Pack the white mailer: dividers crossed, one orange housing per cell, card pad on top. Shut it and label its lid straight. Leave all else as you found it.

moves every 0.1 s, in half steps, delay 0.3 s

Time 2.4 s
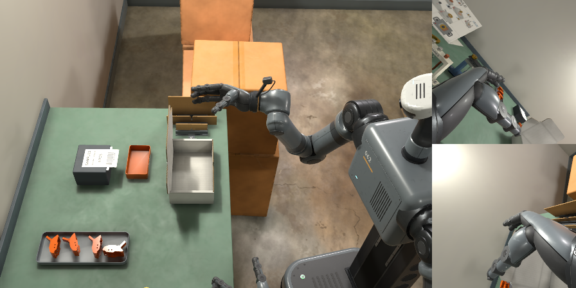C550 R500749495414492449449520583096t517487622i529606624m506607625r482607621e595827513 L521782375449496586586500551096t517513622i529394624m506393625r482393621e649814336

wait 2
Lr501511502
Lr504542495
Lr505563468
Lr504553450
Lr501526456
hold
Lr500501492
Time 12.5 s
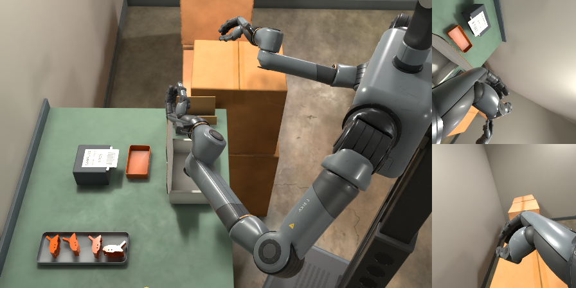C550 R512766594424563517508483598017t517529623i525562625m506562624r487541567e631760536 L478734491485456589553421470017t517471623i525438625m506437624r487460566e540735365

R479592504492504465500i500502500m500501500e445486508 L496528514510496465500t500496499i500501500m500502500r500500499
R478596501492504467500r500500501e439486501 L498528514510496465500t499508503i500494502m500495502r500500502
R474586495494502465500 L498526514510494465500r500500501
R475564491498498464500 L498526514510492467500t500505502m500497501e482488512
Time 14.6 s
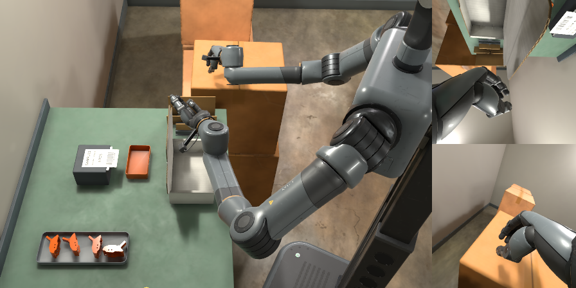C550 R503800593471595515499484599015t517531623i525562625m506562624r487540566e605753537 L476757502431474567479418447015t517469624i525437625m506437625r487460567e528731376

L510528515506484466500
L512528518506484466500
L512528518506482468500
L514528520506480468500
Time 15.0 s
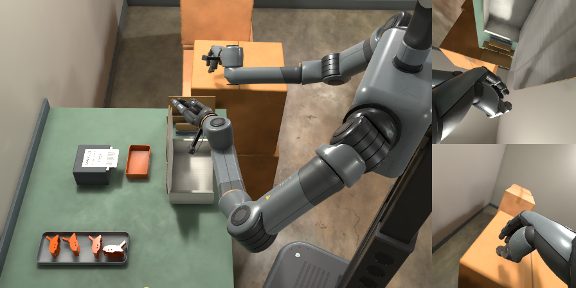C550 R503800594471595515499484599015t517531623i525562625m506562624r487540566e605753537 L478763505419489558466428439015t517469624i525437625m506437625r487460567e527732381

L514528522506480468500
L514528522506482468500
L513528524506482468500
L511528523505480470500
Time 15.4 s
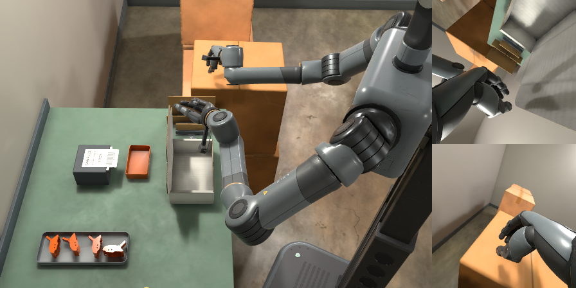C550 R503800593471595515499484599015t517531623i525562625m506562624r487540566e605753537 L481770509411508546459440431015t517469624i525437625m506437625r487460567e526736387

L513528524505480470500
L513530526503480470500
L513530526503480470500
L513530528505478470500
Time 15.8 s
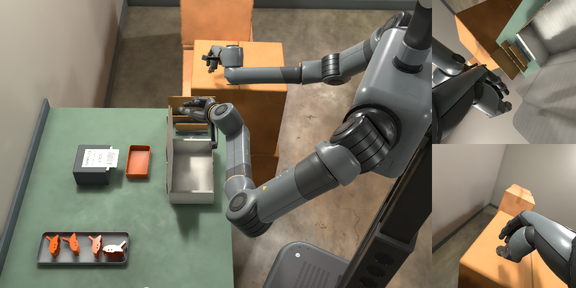C550 R503800593471595515499484599015t517531623i525562625m506562624r487540566e605753537 L483778514410527533457453423015t517469624i525437625m506437625r487460567e528740395

L513530528505478470500
L513530530505478470500
L511530529505480470500
L511532529505480470500
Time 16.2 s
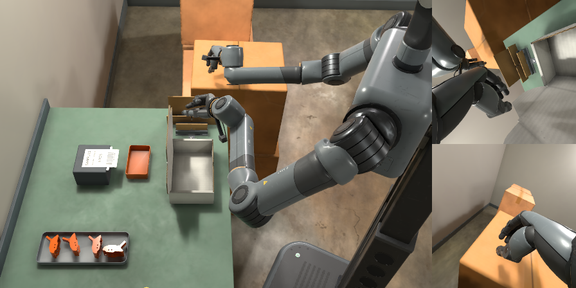C550 R503800594471595515499484599015t517531623i525562625m506562624r487540566e605753537 L486785519414546521461466415015t517469624i525437625m506437625r487460567e531744404

L509532529505478470500
L511534529505478470500
L509534529507480471500
L507534529507480471500
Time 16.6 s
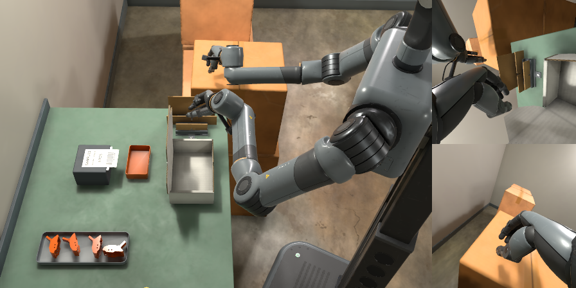C550 R503800594471595515499484599015t517531623i525562625m506562624r487540566e605753537 L489793525424565509469477408015t517469624i525437625m506437625r487460567e534747414

L507534527507480471500
L507534527507480471500
L505536525507480471500
L502538520509478471500
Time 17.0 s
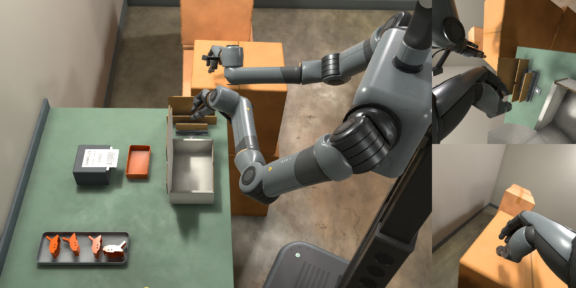C550 R503800594471595515499484599015t517531623i525562625m506562624r487540566e605753537 L491801531440580502480487403015t517469624i525437625m506437625r487460567e538748424

L500538516509480473500
L501532510507484479500
L499522506506488485500
L500514500505494491500
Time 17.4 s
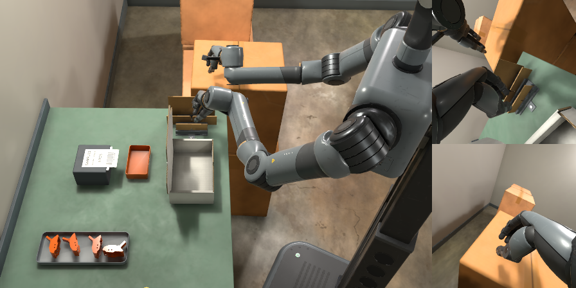C550 R503800594471595515499484599015t517531623i525562625m506562624r487540566e605753537 L493810536459591499494496400015t517469624i525437625m506437625r487460567e541748433

hold
L500500498500500500500
L500498500
L500502502
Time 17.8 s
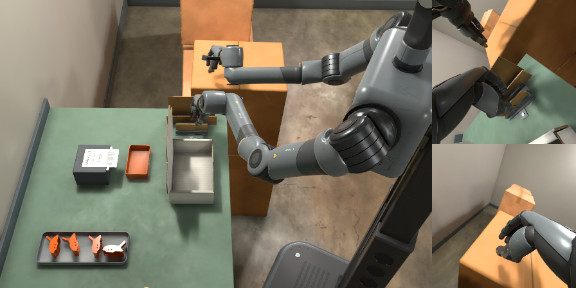C550 R503800594471595515499484599015t517531623i525562625m506562624r487540566e605753537 L493814537469595500501500400015t517469624i525437625m506437625r487460567e542747435

L500516502
L500532504500498500500t500496500i500502500m500503500
L500540504t500493500i500505500m500505500
L500536502m500505500
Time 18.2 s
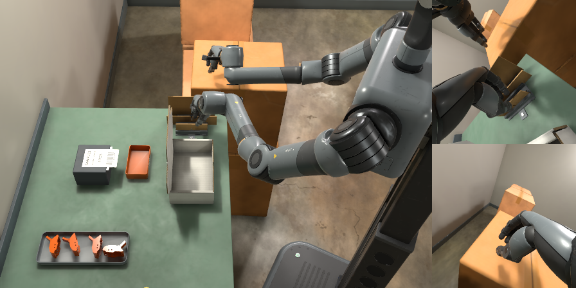C550 R503800594471595515499484599015t517531623i525562625m506562624r487540566e605753537 L493815538469595500501500400015t517469624i525437625m506437625r487460567e543747436

L500522500t500494500i500505500m500505500
Lt500494500i500505500m500505500
Li500505500m500506500
Lt500499500i499505500m500501500
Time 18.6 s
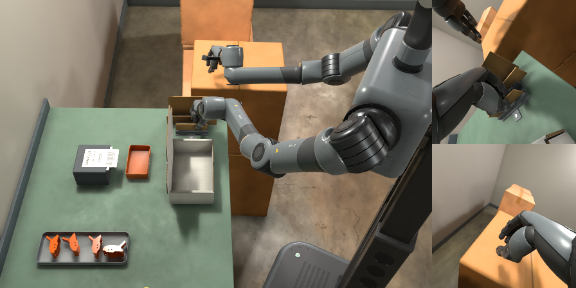C550 R503800594471595515499484599015t517531623i525562625m506562624r487540566e605753537 L493823538469595499502500400005t517463624i525441625m506442625r487460567e545746440

Lt501494498i500502499m500502498r500500499
Lt501489496i500503498m500504497r500500497
Lt502485495i500504498m500506497
L500498500t502487495i500505498r500500497
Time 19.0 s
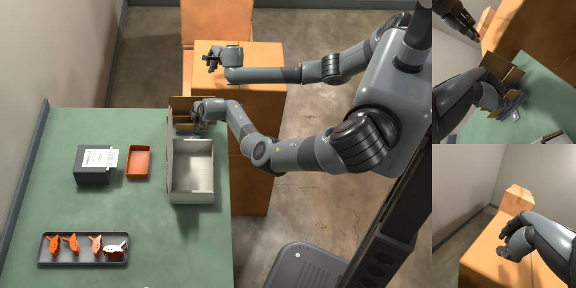C550 R503800593471595515499484599015t517531623i525562625m506562624r487540566e605753537 L493823538469595500502500400000t516462625i524445625m506445626r487460567e545746440

L500480500i499506498m500507497r500500497
R501500494 L500460498r500500497
R503500474500498502500t500503500i500498500m500499500 L503450488r500500497
R506502448500496502500t500501500i500499500 L507448475502498502500
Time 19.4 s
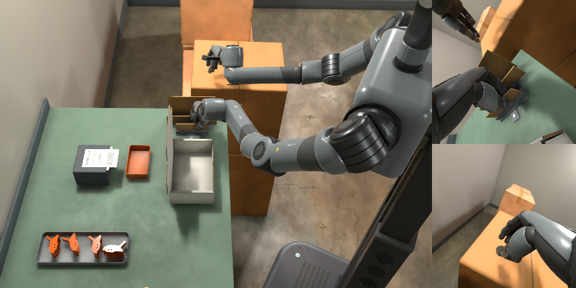C550 R503800594471595515499484599015t517531623i525562625m506562624r487540566e605753537 L493823538469595499502500400000t517459624i524445625m506445625r487460563e545746440

R509498425502494504500t500503500i500498500 L514448447504498504500r500500497e490526414
R509494406502492504500t500499500i500501500 L519448422505498507500e493528390
R510492398500492502500 L519452408505500505500
R508492398500494500500 L513458405506502503500r500499499
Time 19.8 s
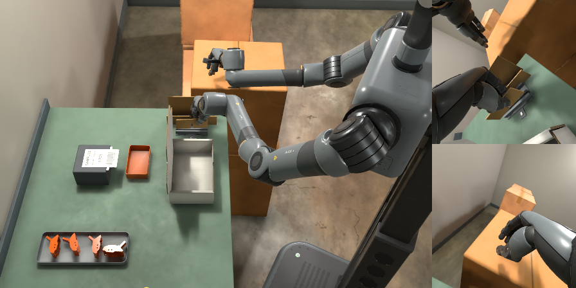C550 R504801586470594514497484599013t517532623i525561625m506562624r487540566e609756534 L494812535468595500503501400000t517460624i524445625m506446625r487460560e542750427

R503494402498496498500m500501500e509514471 L503464404504502498500
R499502407498500496500e495504487 L497470403502502496500
R496528415498506496500e482496496 L495470401500502496500r500499499
R494552431498510496500e472490501 L499472401496502496500
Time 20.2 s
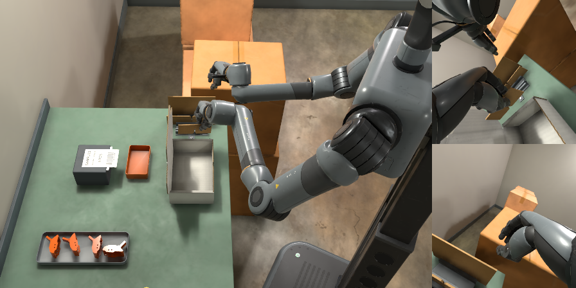C550 R506799564467594513492484598014t517531623i525562625m506562624r487540566e614760527 L497802515465593504502506400000t517460624i524445625m506446625r487459558e542754402

R495558459498508498500e473490505 L501472402
R496548485500506500500e482494502 L503470402496500496500
R498528498 L505470404495500495500
L507472406494500497500
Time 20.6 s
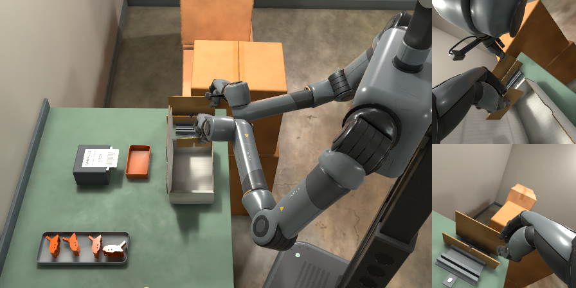C550 R505807547471595514496485599015t517531623i525562625m506562624r487540566e609759527 L497795493467594505501506400000t517460624i524445625m506446625r487458557e543749381

L507478422494500497500
L504482444494500497500
L501490472
L499498492498500500500
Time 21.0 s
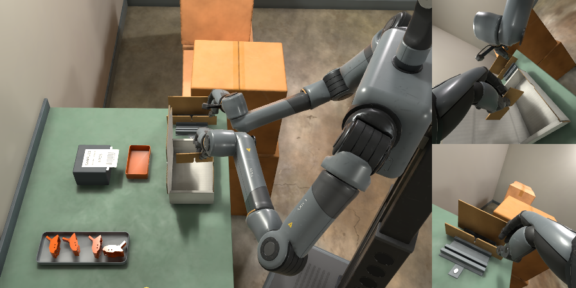C550 R505812546471595514499485599015t517531623i525562625m506562624r487540566e608759526 L498789473468595502501503400000t517460624i524445625m506446625r487458557e546740364

L498502500498500500500
hold
R500502500
R496514502
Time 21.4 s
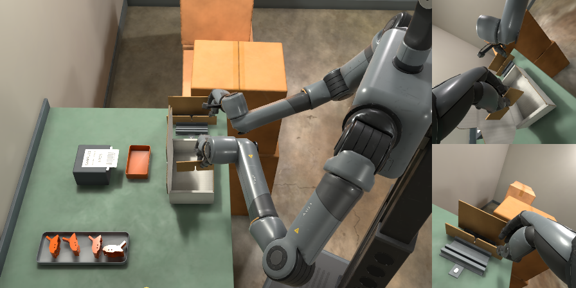C550 R505812546471595514498485599015t517531623i525562625m506562624r487540566e608759526 L499787467469595500501500400000t517460624i524445625m506446625r487458557e546738361

R492526503
R489534505
R489534505t500502500i500497500m500498500
R489534505500498502500t500504500i500495500m500496500
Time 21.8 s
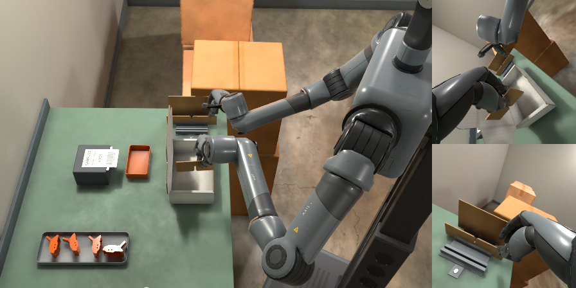C550 R504814547471595514499485599015t517531623i525562625m506562624r487540566e606758526 L499787467469595500501500400000t517460624i524445625m506446625r487458557e546738361

R491528505
R496518504t500504501i499495500m500496501
Rt500503501i500495500m500496501 Lt501488496i499507497m500505498r500499500
Rt500504500i499495500m500496500
